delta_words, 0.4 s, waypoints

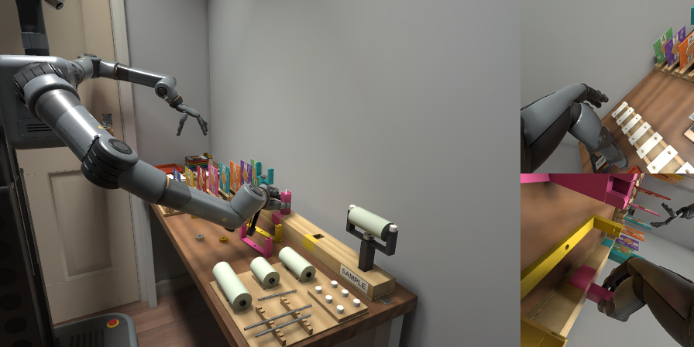R 81 403 1003, 83 32 45, -47 0 88, 16, tips 17 30 123, 25 63 124, 6 63 124, -14 43 56. L -305 268 1506, 0 100 0, -95 0 -31, 96, tips 17 13 122, 29 -106 123, 6 -107 125, -18 -107 121. Base. Camera 476, 0 29 96, 100 -2 0

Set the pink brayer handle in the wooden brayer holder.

R right 0 open 1t500499500i500501500m500501500r500500500 L right 0 B500500500
